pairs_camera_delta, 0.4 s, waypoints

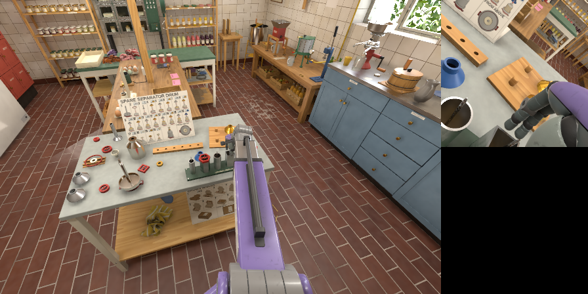R 50 19 1043, 0 74 67, -28 -64 71, 35, tips 15 22 122, 24 71 123, 6 71 123, -8 31 78, -18 32 70. Base. Camera 833, 0 -74 -67

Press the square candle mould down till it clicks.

position x=+0 y=+1 z=+0 grip=-12 thumb thumb_x=+1 thumb_y=+8 thumb_z=-1 index index_x=-1 index_y=-7 index_z=+0 middle middle_x=+0 middle_y=-7 middle_z=+0 ring ring_x=+0 ring_y=+0 ring_z=+0 little little_x=+0 little_y=+0 little_z=+0 | base forward=-1 left=+1 turn_left=+0.0
